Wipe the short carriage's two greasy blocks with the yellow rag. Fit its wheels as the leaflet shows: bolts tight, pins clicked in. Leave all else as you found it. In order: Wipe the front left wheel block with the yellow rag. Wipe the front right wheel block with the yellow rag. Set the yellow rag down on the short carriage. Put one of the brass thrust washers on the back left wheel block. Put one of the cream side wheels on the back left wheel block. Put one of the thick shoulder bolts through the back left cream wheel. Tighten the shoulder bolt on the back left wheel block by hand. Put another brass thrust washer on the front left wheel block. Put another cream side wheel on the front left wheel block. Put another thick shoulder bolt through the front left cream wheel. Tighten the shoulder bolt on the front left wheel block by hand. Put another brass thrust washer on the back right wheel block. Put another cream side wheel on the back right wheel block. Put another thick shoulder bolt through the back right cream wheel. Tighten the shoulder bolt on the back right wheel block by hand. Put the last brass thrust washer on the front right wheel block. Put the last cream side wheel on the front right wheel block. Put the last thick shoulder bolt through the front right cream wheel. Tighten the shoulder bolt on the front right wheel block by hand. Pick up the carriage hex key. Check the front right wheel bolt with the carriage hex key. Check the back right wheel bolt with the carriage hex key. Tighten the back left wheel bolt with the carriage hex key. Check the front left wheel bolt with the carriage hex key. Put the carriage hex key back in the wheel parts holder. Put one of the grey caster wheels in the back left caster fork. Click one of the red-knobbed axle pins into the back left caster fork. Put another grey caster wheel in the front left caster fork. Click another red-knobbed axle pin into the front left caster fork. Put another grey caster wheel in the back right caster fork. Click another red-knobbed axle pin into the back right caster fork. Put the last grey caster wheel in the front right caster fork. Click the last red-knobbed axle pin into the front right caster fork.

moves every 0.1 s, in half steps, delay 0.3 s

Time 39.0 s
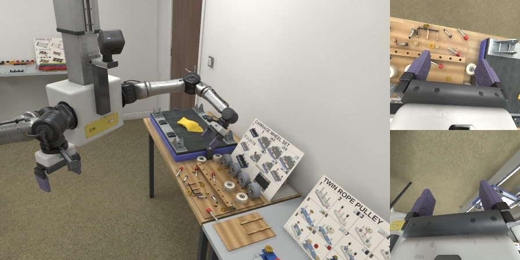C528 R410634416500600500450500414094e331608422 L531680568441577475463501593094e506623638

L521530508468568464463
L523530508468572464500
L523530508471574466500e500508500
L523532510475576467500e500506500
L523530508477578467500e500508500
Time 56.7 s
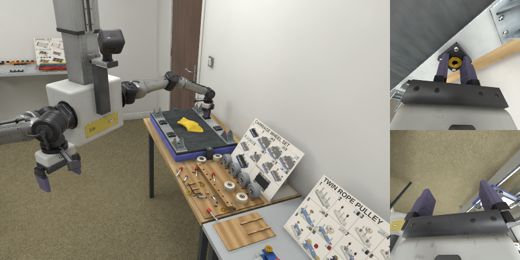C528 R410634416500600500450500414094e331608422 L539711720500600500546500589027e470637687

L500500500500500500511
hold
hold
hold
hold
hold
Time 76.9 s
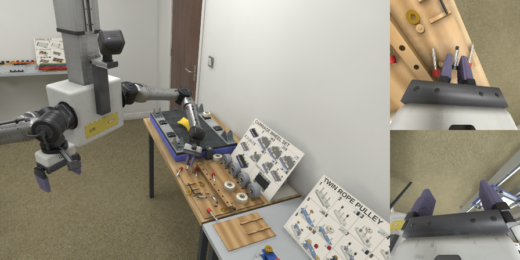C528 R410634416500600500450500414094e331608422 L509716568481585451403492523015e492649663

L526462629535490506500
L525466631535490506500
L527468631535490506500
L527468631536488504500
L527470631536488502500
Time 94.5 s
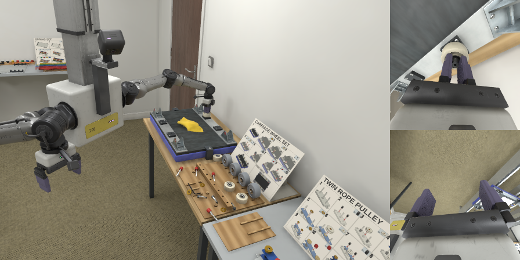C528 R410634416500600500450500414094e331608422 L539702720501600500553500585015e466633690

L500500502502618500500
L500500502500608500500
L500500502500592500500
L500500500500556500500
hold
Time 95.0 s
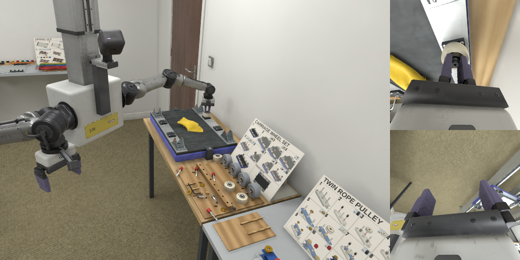C528 R410634416500600500450500414094e331608422 L538702720500600500599500490015e466633690

hold
hold
L500500500500500500510
L500500500500500500508
hold
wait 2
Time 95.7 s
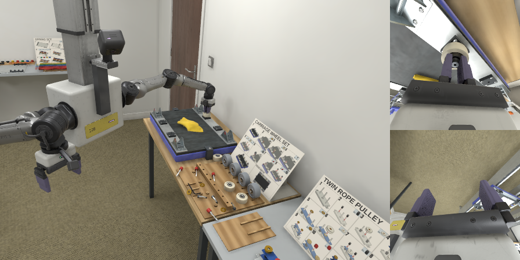C528 R410634416500600500450500414094e331608422 L538702720500600500585500448015e466633690

hold
L500500500500480500500
L500500500500444500500
L500498500500414500500
L500498500500394500500
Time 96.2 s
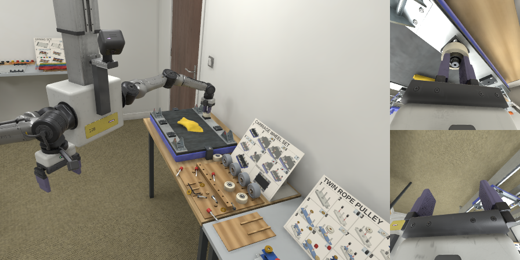C528 R410634416500600500450500414094e331608422 L538702720500600500586500449023e466633690

L500500500500384500500
L500502500500380500500
L500500500500380500500
L500500500500380500500
L500500500500380500500
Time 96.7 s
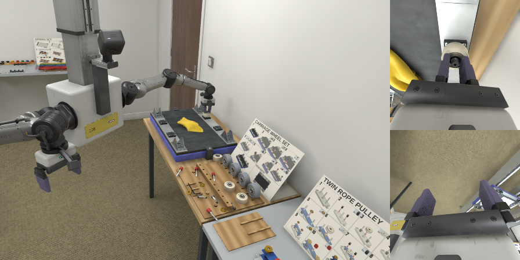C528 R410634416500600500450500414094e331608422 L538702720500600500593500536023e466633690

L500500500500380500500
L500500500500382500500
L500500500500382500500
L500500500498380500500
L500500500498380500500
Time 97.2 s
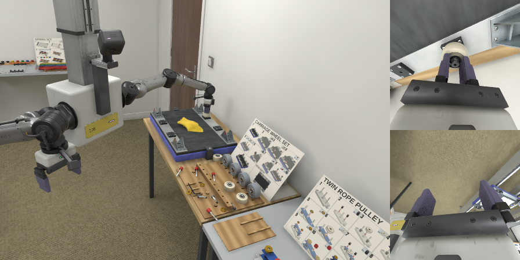C528 R410634416500600500450500414094e331608422 L538702720500600500509499600023e466633690

L500500500500380500500
L500500500500380500500
L500500500500380500500
L500500500500380500500
L500500500500380500500
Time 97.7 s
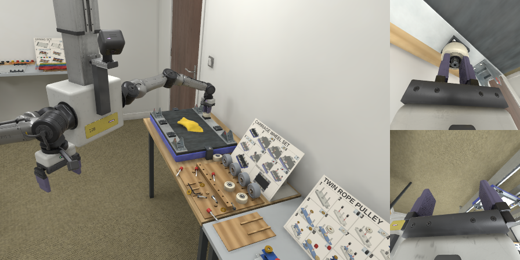C528 R410634416500600500450500414094e331608422 L538702720500600500414500551023e466633690

L500500500500382500500
L500500500500382500500
L500500500500380500500
L500500500500386500500
L500500500500396500500
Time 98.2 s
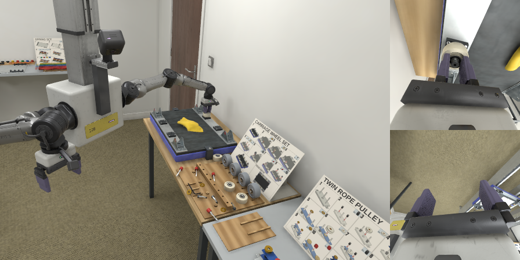C528 R410634416500600500450500414094e331608422 L538702720500600500416500446023e466632689

L500500500500424500500
L500500500500464500500
hold
hold
L500500500500502500477
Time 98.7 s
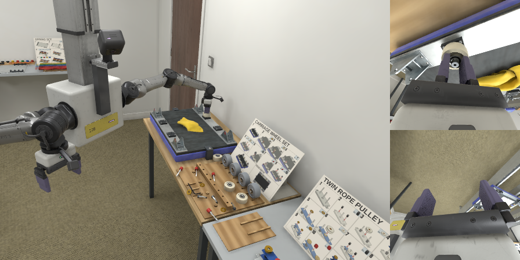C528 R410634416500600500450500414094e331608422 L538702720500600500488500401023e467632689

hold
hold
hold
hold
hold
L500500500500506500500
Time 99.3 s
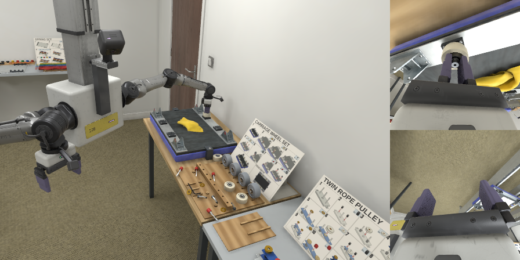C528 R410634416500600500450500414094e331608422 L538702720500600500489500401016e467632689

L500500500500536500500
L500500500500572500500
L500500500500598500500
L500500500500612500500
L500500500500618500500
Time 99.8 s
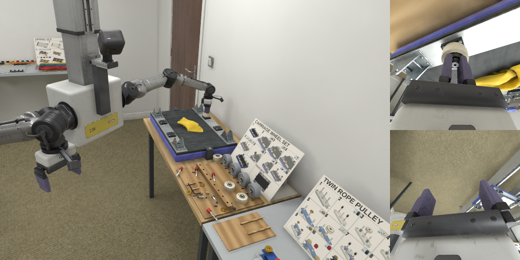C528 R410634416500600500450500414094e331608422 L538702720500600500478500402015e467632689

L500500500500620500500
L500500500500620500500
L500500500500620500500
L500500500500620500500
L500500500500620500500
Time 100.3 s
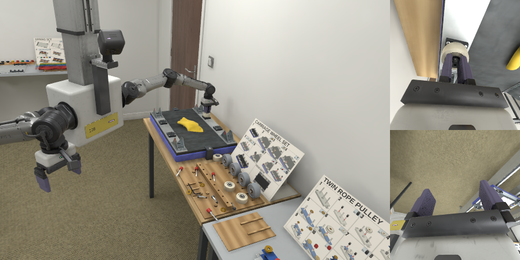C528 R410634416500600500450500414094e331608422 L538702720500600500405500468015e467632689

L500500500500620500500
L500500500500620500500
L500500500500620500500
L500500500500618500500
L500500500500620500500
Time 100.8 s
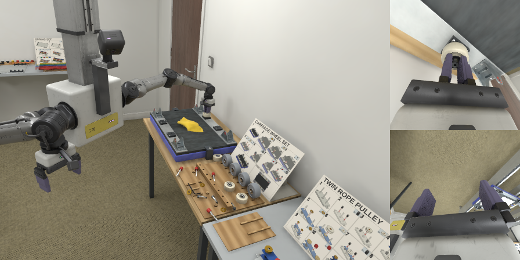C528 R410634416500600500450500414094e331608422 L538702720500600500422500563015e466632689

L500500500500620500500
L500500500500620500500
L500500500500618500500
L500500500500618500500
L500500500500620500500
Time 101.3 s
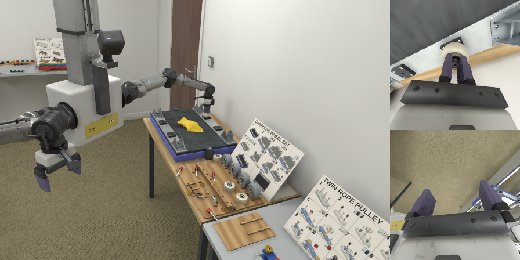C528 R410634416500600500450500414094e331608422 L538702720500600500523500597015e467632689

L500500500500620500500
L500500500500618500500
L500500500500608500500
L500500500500594500500
L500500500500556500500
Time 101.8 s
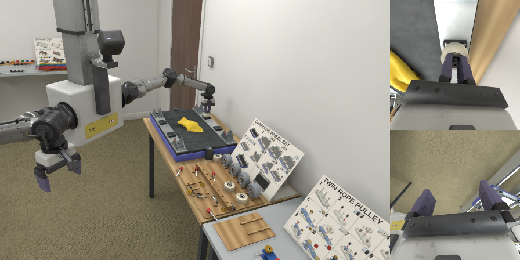C528 R410634416500600500450500414094e331608422 L538703720500600500597500522015e467632689

L500500500500520500500
hold
hold
L500500500500500500510
L500500500500500500508
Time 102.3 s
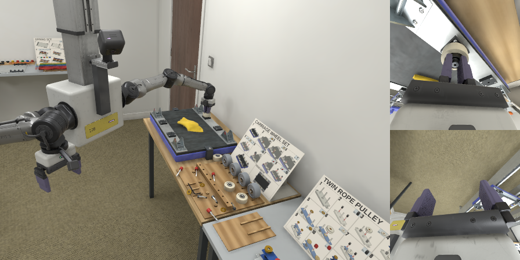C528 R410634416500600500450500414094e331608422 L538703720500600500585500448015e467632689

hold
hold
hold
hold
L500500500500494500500
L500500500500462500500
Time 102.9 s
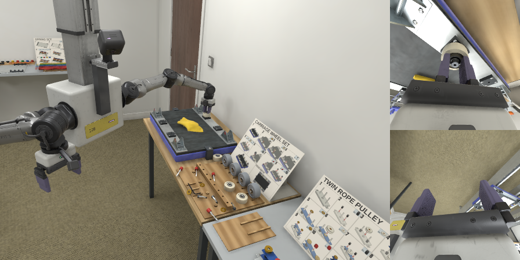C528 R410634416500600500450500414094e331608422 L538703720500600500585500448023e467632689

L500500500500426500500
L500498500500402500500
L500498500500388500500
L500500500500382500500
L500502500500380500500
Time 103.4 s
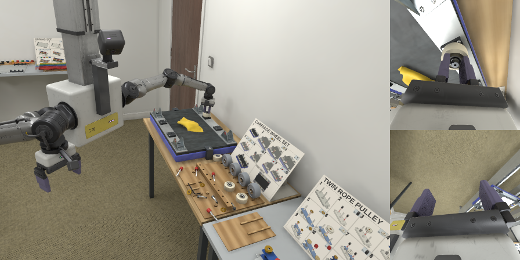C528 R410634416500600500450500414094e331608422 L538703720500600500598500483023e467632689

L500500500500380500500
L500500500500380500500
L500500500500380500500
L500500500500382500500
L500500500500382500500
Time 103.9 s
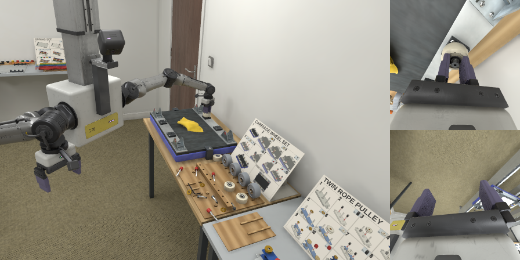C528 R410634416500600500450500414094e331608422 L538702720500600500560500580023e467632689

L500500500500380500500
L500500500500380500500
L500500500500380500500
L500500500500380500500
L500500500500380500500
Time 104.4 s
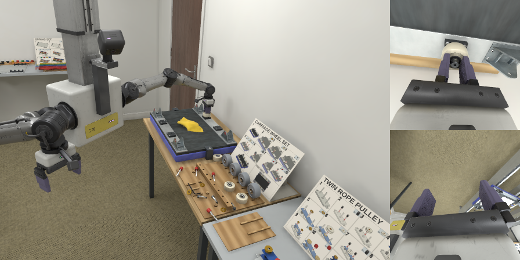C528 R410634416500600500450500414094e331608422 L538703720500600500455500589023e467632689

L500500500500380500500
L500500500500380500500
Re500500500 L500500500500380500500e498506502
L500500500500380500500
L500500498500380498500
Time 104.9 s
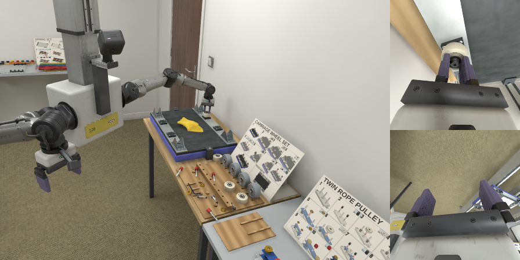C528 R410634416500600500450500414094e331608422 L538703720500600501400500509023e467632689

L500500500500382500500
L500498500500392500500
L500500500500408500500
L500500500500444500500
hold
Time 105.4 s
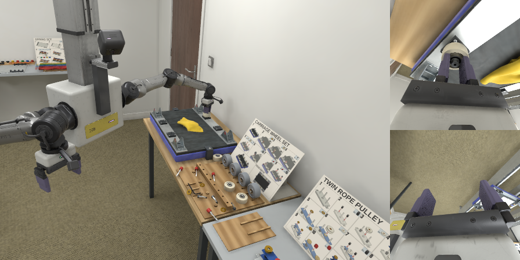C528 R410634416500600500450500414094e331608422 L538702720500600500448500415023e467632689

hold
hold
L500500500500500500477
hold
hold
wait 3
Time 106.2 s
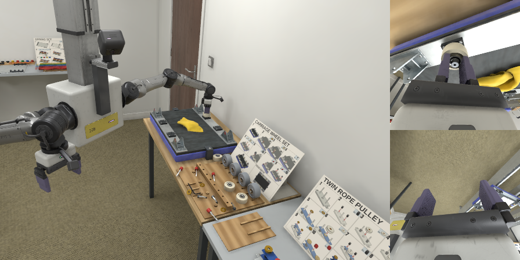C528 R410634416500600500450500414094e331608422 L538702720500600500489500401023e467632689

hold
hold
L500500500500520500500
L500500500500556500500
L500500500500586500500
L500500500500606500500
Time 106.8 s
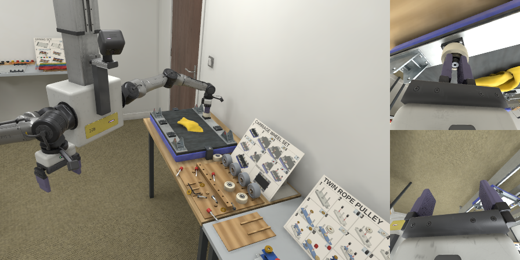C528 R410634416500600500450500414094e331608422 L539702720500600500489500401015e467632689

L500500500500616500500
L500500500500620500500
L500500500500620500500
L500500500500620500500
L500500500500620500500
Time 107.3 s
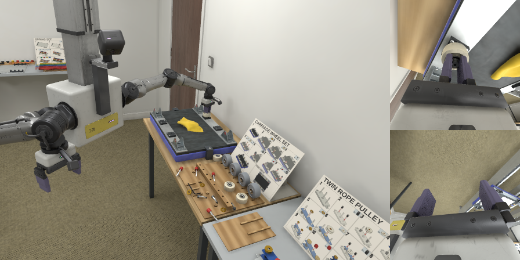C528 R410634416500600500450500414094e331608422 L538702720500600500421500439015e467632689

L500500500500620500500
L500500500500620500500
L500500500500620500500
L500500500500618500500
L500500500500618500500
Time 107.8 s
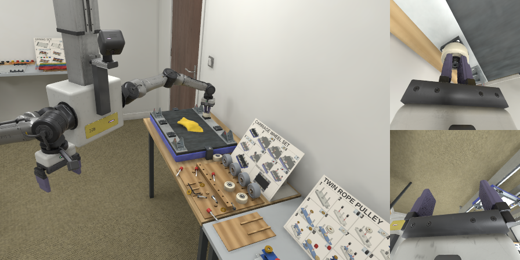C528 R410634416500600500450500414094e331608422 L538703720500600500406500534015e467632689

L500500500500620500500
L500500500500620500500
L500500500500620500500
L500500500500620500500
L500500500500620500500
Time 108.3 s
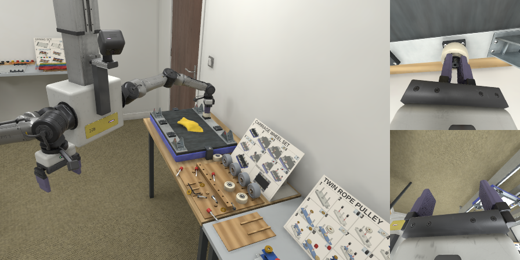C528 R410634416500600500450500414094e331608422 L538703720500600500500500600015e467632689

L500498500500620500500
L500498500500620500500
L500498500500620500500
L500498500500614500500
L500498500500602500500
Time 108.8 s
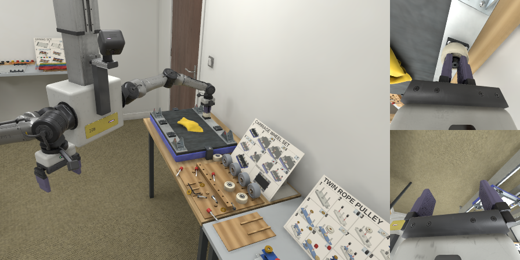C528 R410634416500600500450500414094e331608422 L538703720500600500590500543015e467632689

L500498500500574500500
L500498500500536500500
hold
hold
hold
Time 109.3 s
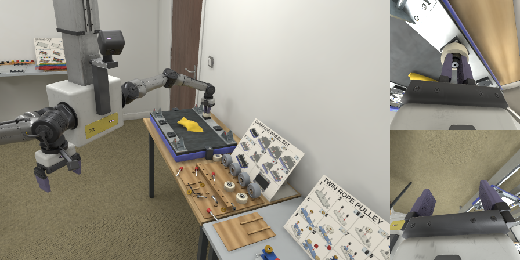C528 R410634416500600500450500414094e331608422 L538703720500600500588500452015e467632689

hold
hold
L500496500
hold
hold
L500496500500500500510
L500496500500500500508
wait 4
L500502500500480500500
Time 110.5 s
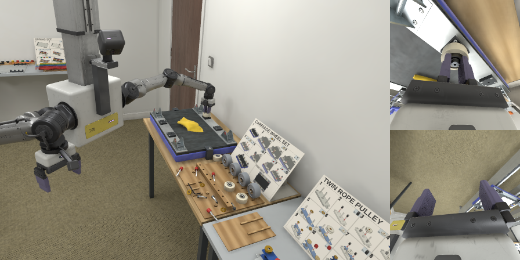C528 R410634416500600500450500414094e331608422 L538703720500600500585500448019e467632689

L500502500500444500500
L500500500500414500500
L500500500500394500500
L500500500500384500500
L500500500500380500500
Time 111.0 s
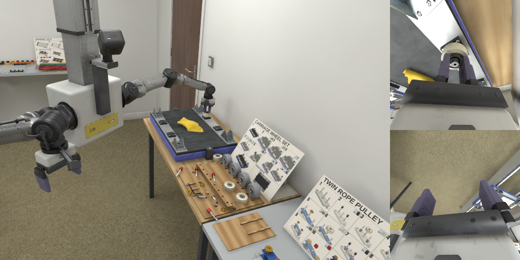C528 R410634416500600500450500414094e331608422 L538702720500600500596500473023e467632689

L500500500500380500500
L500500500500380500500
L500500500500380500500
L500500500500380500500
L500500500500380500500
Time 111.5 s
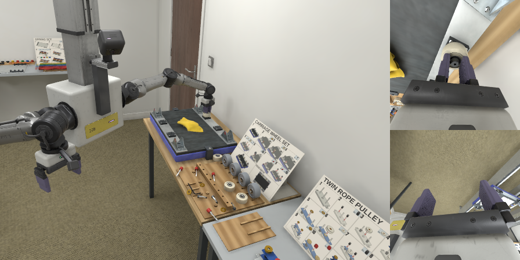C528 R410634416500600500450500414094e331608422 L538702720500600500569500573023e467632689

L500500500500382500500
L500500500500380500500
L500500500498380500500
L500500500498380500500
L500500500500380500500
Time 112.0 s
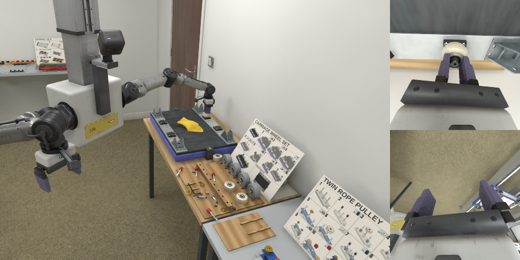C528 R410634416500600500450500414094e331608422 L538702720500600501465500594023e467632689

L500500500500380500500
L500500500500380500500
L500498500500382500500
L500500500500382500500
L500500500500380500500
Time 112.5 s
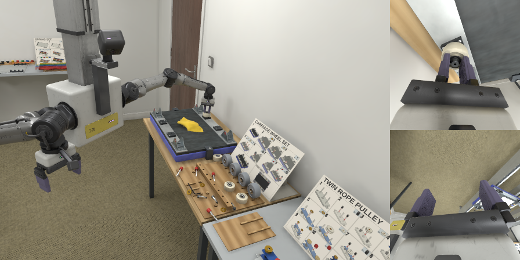C528 R410634416500600500450500414094e331608422 L538702720500600500400500509023e467632689

L500500500500380500500
L500500500500386500500
L500500500500396500500
L500500500500424500500
L500500500500466500500
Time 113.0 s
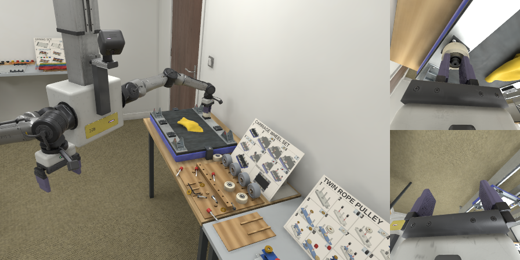C528 R410634416500600500450500414094e331608422 L538702720500600500447500415023e467632689

L500500500500492500500
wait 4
L500502500
hold
hold
hold
